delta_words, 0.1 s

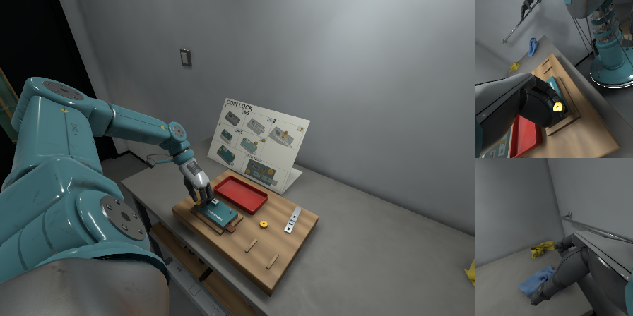R 443 343 -105, -16 53 84, 97 -6 22, 96, tips 15 -12 123, 21 106 124, 4 106 125. L -123 482 475, -1 100 0, -82 -1 57, 17, tips 15 -31 124, 24 -64 125, 6 -63 125. Base. Head 55 34. Camera 569, 0 55 83, 100 0 0

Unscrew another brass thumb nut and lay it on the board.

R right 0 L right 0 ccw 6 close 15t502486496i499506498m500505498 B500500500 E500500
